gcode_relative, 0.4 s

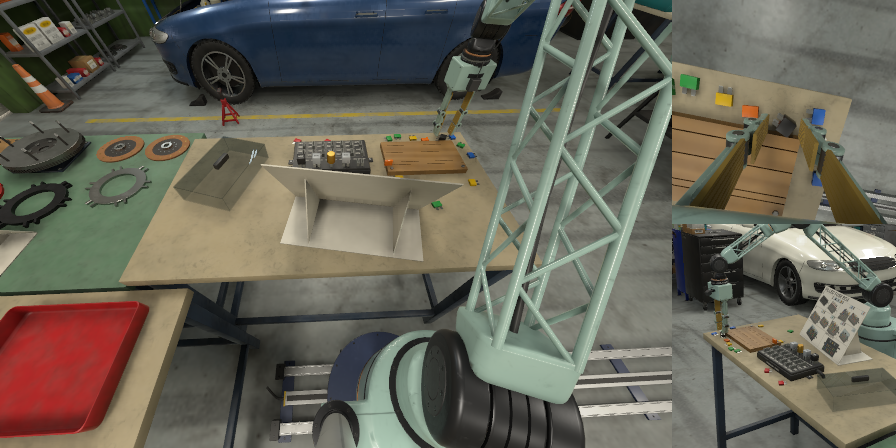R 885 -279 58, 0 1 -100, 6 -100 -1, 51. Camera 52 207 583, 58 -3 -82, -4 -100 0

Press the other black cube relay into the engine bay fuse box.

G91 G1 X0.0 Y0.0 Z-19.9
